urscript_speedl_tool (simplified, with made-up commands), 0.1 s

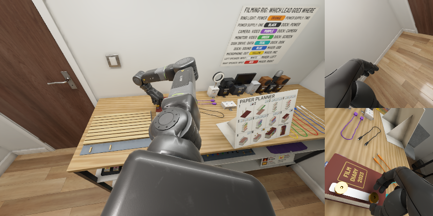R -30 525 588, 0 100 -1, 96 0 -28, 29, tips 15 25 124, 24 68 126, 7 69 125, -10 41 66, -22 39 59. L -346 108 -353, 0 100 0, 97 0 -22, 96, tips 15 12 123, 21 -106 124, 4 -106 125, -13 -107 122, -28 -104 102. Base. Head -77 44. Camera 623, 1 69 72, 100 -1 0

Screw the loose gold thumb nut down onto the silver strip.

right: speedl(in_tool([-0.002, 0.007, -0.003, 0.01, -0.05, -1.85]), a=5)
right: rq_move(178)
right: set_thumb([0.000, 0.000, 0.000])
right: set_index([0.000, 0.000, 0.000])
right: set_middle([0.000, 0.000, 0.000])
right: set_ring([0.000, 0.000, 0.000])
right: set_little([0.000, 0.000, 0.000])
left: speedl(in_tool([0.000, 0.000, 0.000, 0.00, 0.00, 0.00]), a=5)
left: rq_move(0)
left: set_thumb([0.000, 0.000, 0.000])
left: set_index([0.000, 0.000, 0.000])
left: set_middle([0.000, 0.000, 0.000])
left: set_ring([0.000, 0.000, 0.000])
left: set_little([0.000, 0.000, 0.000])
set_base([0.000, 0.000, 0.00])
set_head([0.00, 0.00])
